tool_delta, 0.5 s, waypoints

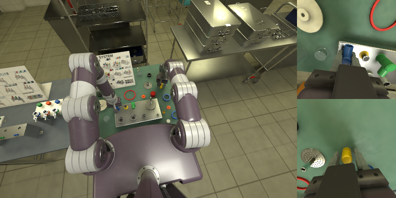R 116 865 600, 0 100 1, 99 0 -17, 49. L -242 813 354, 0 100 1, 98 0 20, 28. Base. Camera 889, 0 88 47, 100 0 0

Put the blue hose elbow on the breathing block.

R500500501 L501500504500500500490 B500500500
